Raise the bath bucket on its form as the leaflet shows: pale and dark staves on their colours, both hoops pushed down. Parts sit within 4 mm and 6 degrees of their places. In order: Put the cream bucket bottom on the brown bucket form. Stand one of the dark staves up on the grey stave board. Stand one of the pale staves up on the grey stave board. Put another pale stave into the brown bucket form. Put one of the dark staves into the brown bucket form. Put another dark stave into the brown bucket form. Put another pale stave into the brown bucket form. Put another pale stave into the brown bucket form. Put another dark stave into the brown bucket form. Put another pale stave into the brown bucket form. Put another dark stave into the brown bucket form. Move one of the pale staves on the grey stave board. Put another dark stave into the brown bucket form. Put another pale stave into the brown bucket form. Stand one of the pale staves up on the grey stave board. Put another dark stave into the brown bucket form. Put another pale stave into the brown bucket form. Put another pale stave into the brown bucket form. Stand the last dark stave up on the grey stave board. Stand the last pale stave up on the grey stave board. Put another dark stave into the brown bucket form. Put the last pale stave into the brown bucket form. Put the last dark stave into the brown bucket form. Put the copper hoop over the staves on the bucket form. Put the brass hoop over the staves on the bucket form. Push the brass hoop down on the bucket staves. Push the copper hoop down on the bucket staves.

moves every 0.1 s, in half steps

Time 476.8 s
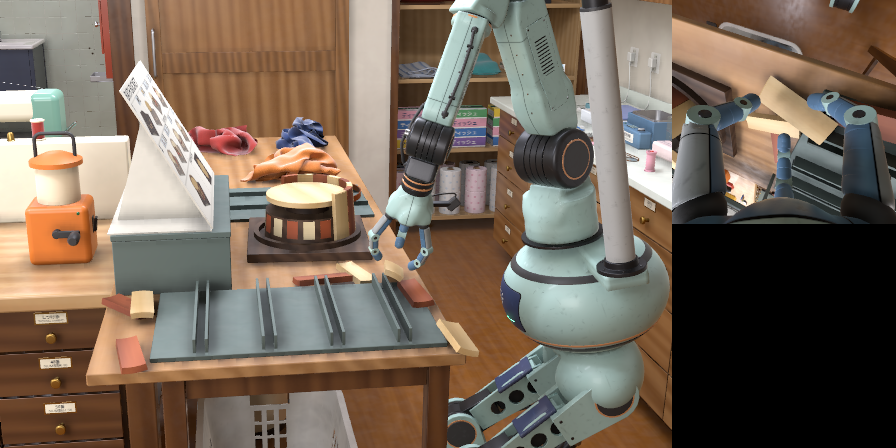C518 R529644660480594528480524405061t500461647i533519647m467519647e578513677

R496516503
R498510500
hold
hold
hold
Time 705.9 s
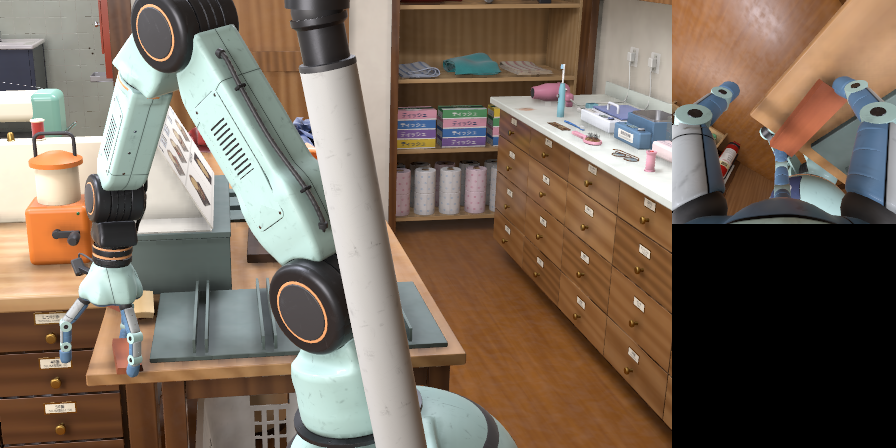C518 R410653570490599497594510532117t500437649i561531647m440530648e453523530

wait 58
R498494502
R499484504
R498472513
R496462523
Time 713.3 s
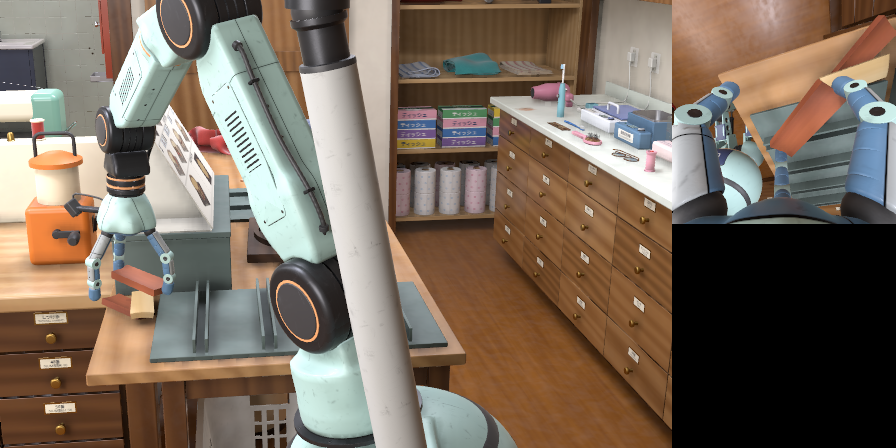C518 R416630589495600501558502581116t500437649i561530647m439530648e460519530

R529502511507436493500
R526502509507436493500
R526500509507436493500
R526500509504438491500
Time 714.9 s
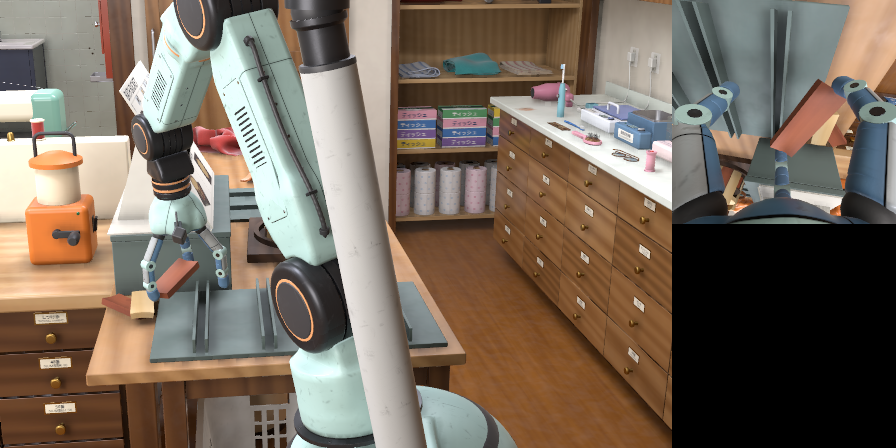C518 R439631596509599513404505526116t500437649i561530647m439530648e466516527

R525500505497438486500
R525500505497438486500
R525498503497438484500
R525498503495436485500
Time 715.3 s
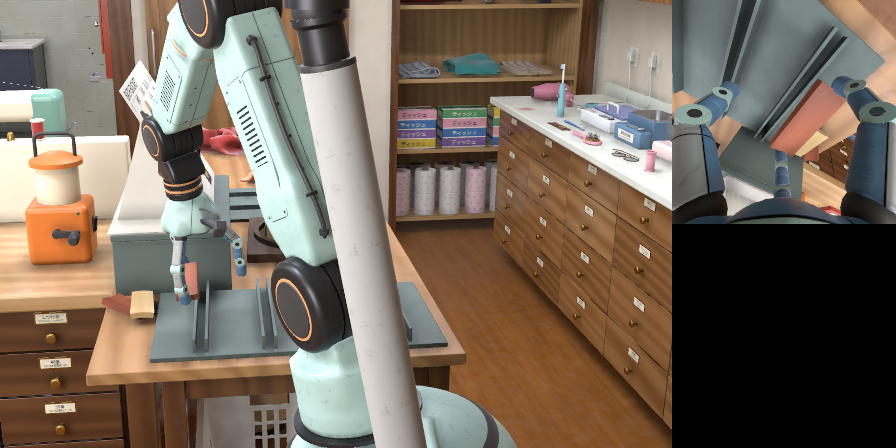C518 R445631597512598516404516479116t500437649i561530647m439530648e467515526

R523500504495438485500
R523500504495438483500
R525498503495438483500
R525498503495438483500
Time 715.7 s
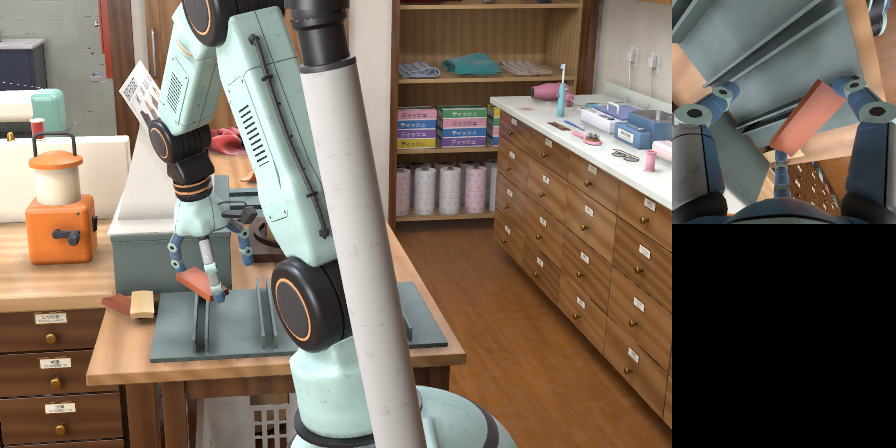C518 R450631598516597518426524437116t500437649i561530647m439530648e468514525

R523500504493438483500
R523500502493438483500
R523498502493438483500
R523498502493438483500
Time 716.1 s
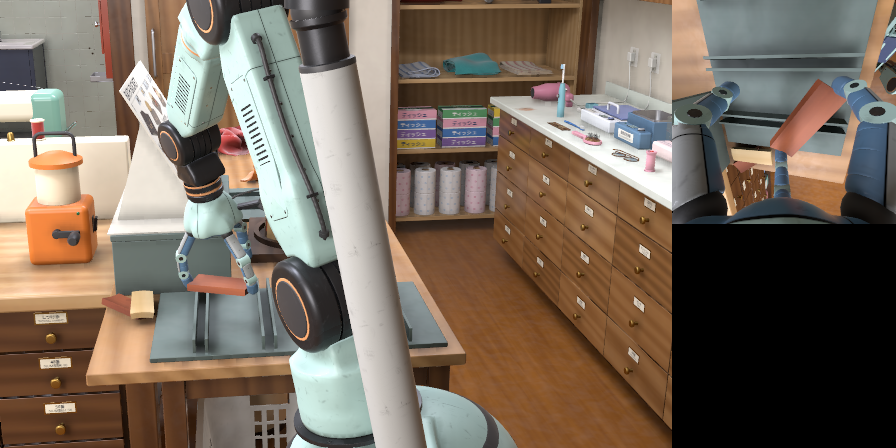C518 R455630599518596521467526409116t500437649i561530647m439530648e470514524

R523500502490440482500
R523498502490440480500
R523498502490440482500
R523504502490440482500
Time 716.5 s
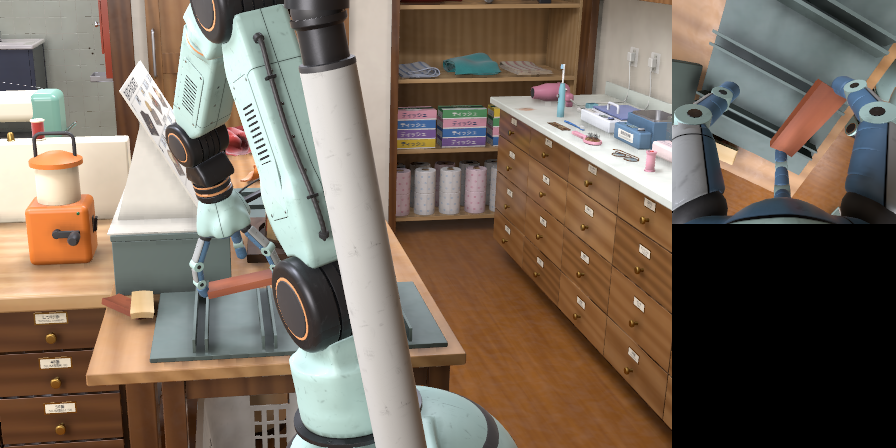C518 R460630599521595523514520403116t500437649i561530647m439530648e471513523

R516528501493454485500
R510550500496470491500
R504556499497484494500
R500550500
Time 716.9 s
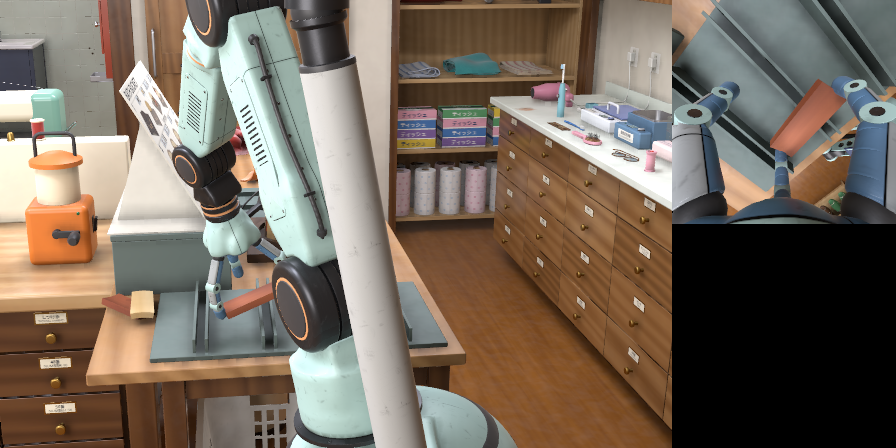C518 R463639599523594524540514409116t500437649i561530647m439530648e468515528

R500532500
R500516500
hold
hold
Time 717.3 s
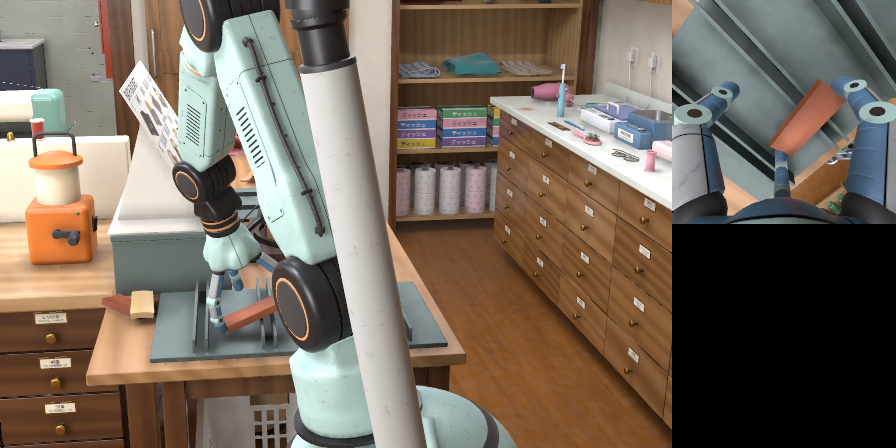C518 R463643599523594524540514409116t500437649i561530647m439530648e466517531

R500500500
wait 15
R500504498
R499506496
R497508496
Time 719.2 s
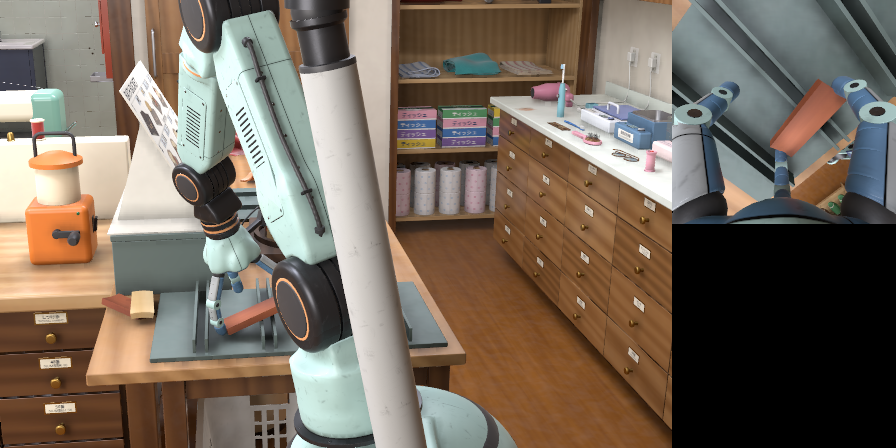C518 R463644599523594524540514409116t500437649i561530647m439530648e466517532

R497508496
R498508498
R500506500
R500498500
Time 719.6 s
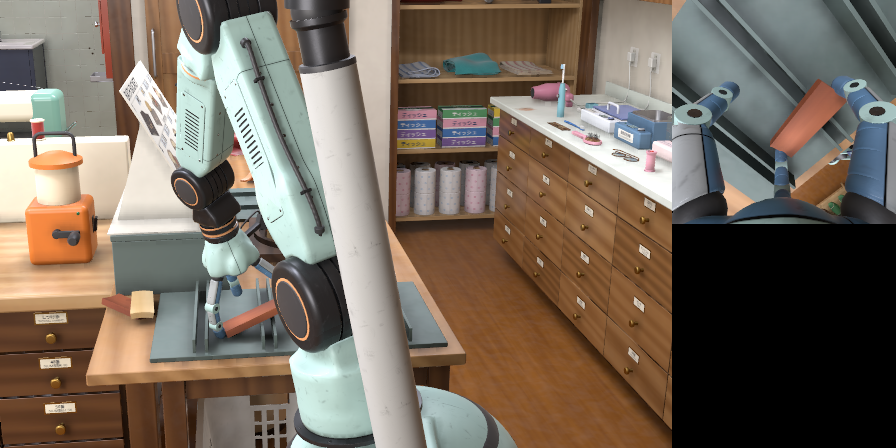C518 R462646598523594524540514409116t500437649i561530647m440529648e465518532

Rm513498502
hold
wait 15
Ri487497502m513497502
Rt500497500i491499502m509499502
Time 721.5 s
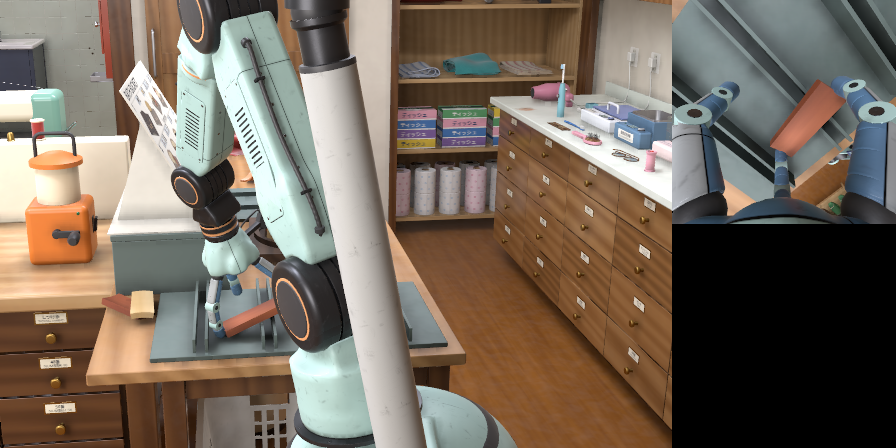C518 R462645598523594524540514409116t500437649i560529648m439530648e465517532

Rt500491499i500504501m500504501
Rt500487497i506508499m494507499
Rt500489497i507508498m494508498
Ri506507498m495507498
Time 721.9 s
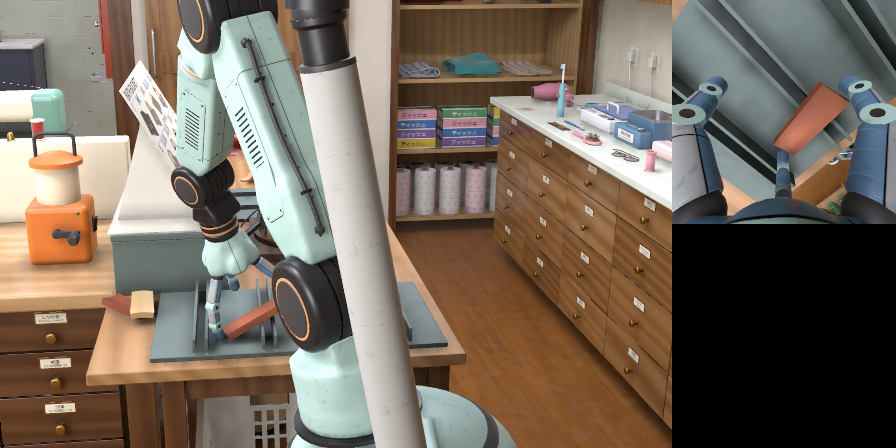C518 R462645598523594524540514409136t500424647i566537647m434537647e465517532

Ri503503499m496505498
Rm497504499
hold
Rm499500500
hold
hold
Rm500499500
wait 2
R500498500
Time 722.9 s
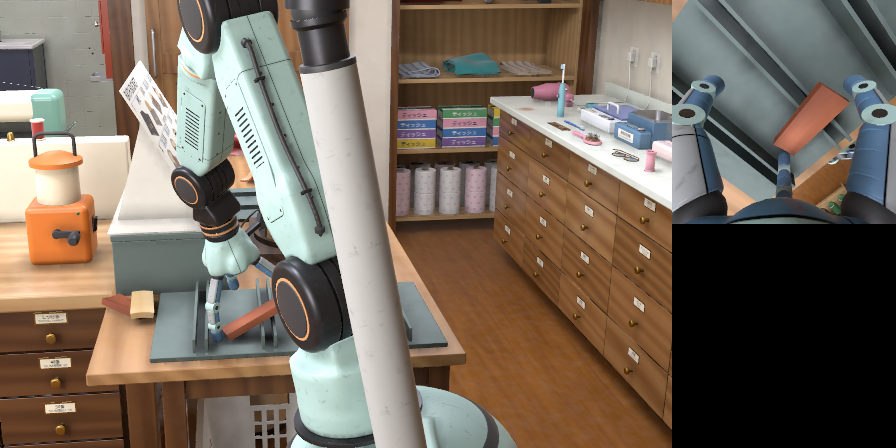C518 R462645598523594524540514409141t500422646i568539646m432540646e466517532

R498492498m501499500
R493478497500502500500
R487462498500506502500t500498500i501501500m499501500
R480444504503524506500m498501500
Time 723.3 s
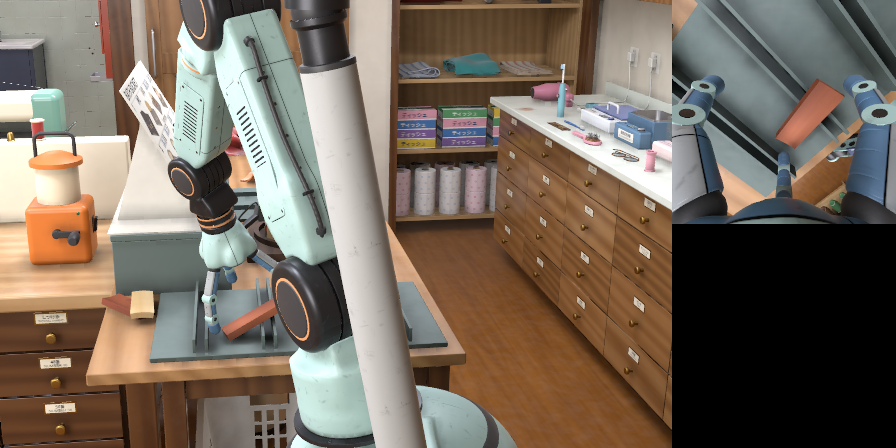C518 R461640598522594524538514409141t500422646i568539646m433539646e467516529

R473430509506546509500
R468420514509562513500
R465414519509570513500
R460418522511574512500
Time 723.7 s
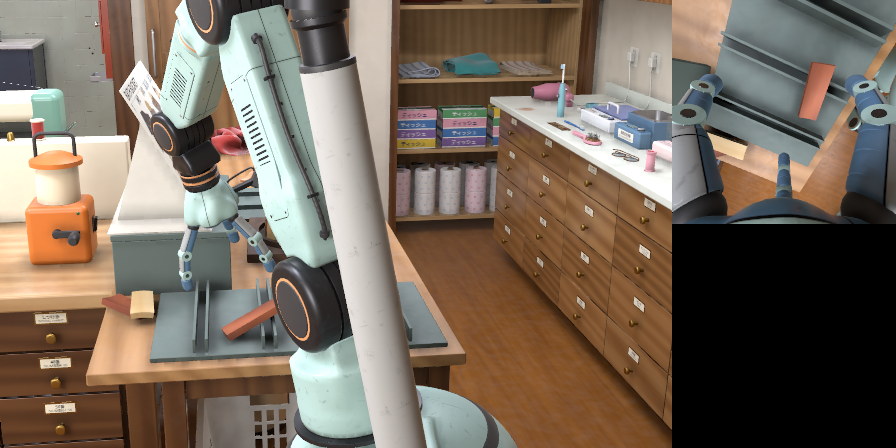C518 R455624601524595520496521402142t500420646i569540646m431540646e469514524

R452432526512574512500
R439458534516574507500
R427482543515574505500
R417500547515572505500
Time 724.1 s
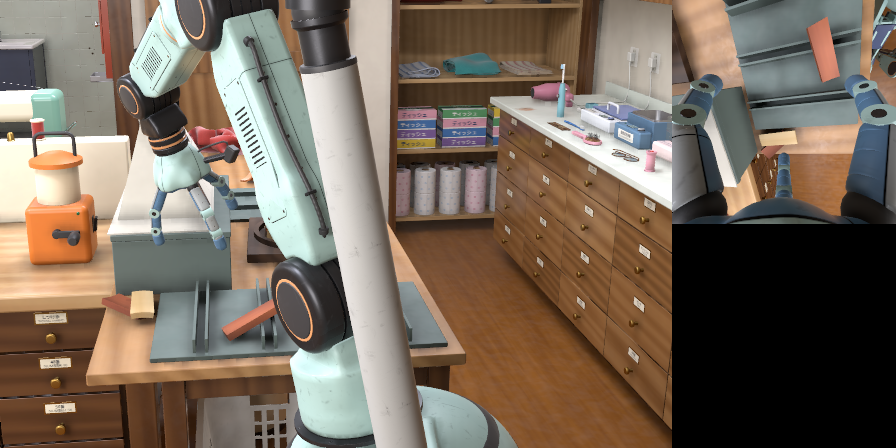C518 R442613608528595516444530423142t500420646i569540646m431540646e464517530

R415506547517572503500
R419516544518572499500
R423526542518570497500
R441530532514554497500
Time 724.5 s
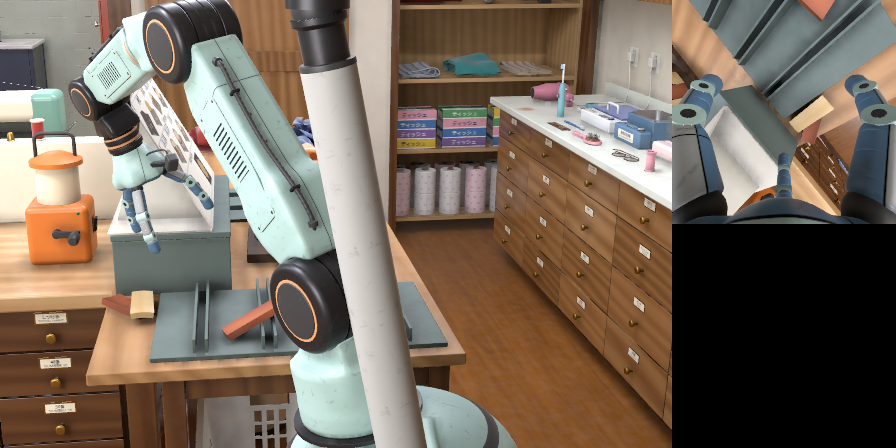C518 R424616617537592510414538467142t500420646i569540646m431540646e451531545

R465524519508532500500
R485514509504514501500
R496508503
hold
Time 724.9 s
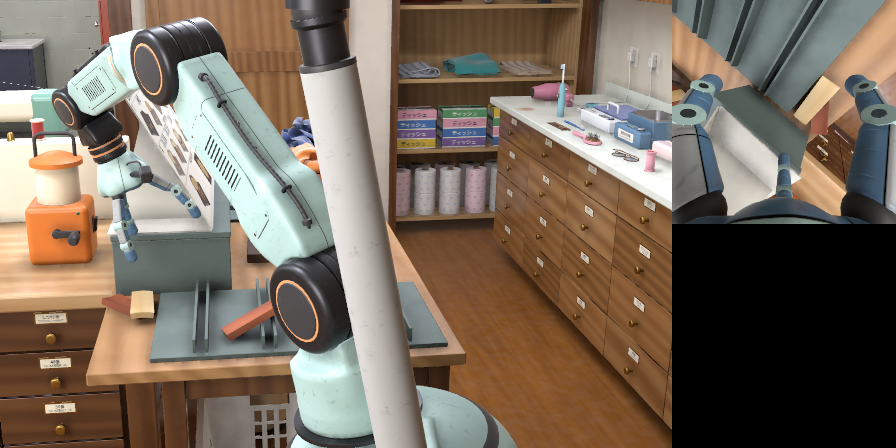C518 R420620620538592508410539482142t500420646i569540646m431540646e447536549

R500502500
hold
hold
R500512500t500502500i499499500m501499500
R498524500500500498500
